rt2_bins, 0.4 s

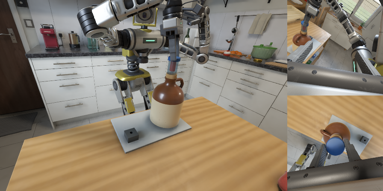R 480 -184 309, 19 10 -98, 48 -88 0, 46. L 273 86 447, 5 -96 -27, -96 -11 24, 110. Camera 803 -584 397, -69 56 -47, 60 80 6

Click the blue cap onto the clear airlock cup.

0 129 128 115 127 131 128 171 128 128 128 128 128 128 0
